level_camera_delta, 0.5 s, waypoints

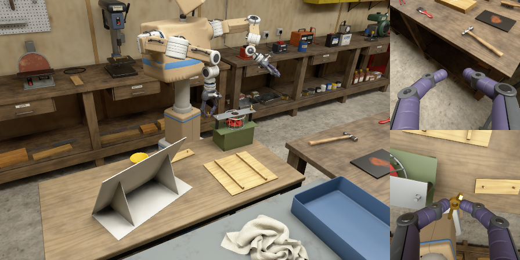R 81 692 1395, 0 100 -1, -82 -1 -58, 12, tips 0 -15 145, 0 13 145. L 539 606 1800, 77 57 -28, -34 0 -94, 23, tips 0 20 146, 0 -19 146. Base. Camera 924, 1 49 87, 100 -1 0

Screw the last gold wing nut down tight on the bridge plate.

R552496543501415500488t500508497i500488495 L501500500500500501501t500500501i500499501 B500500501
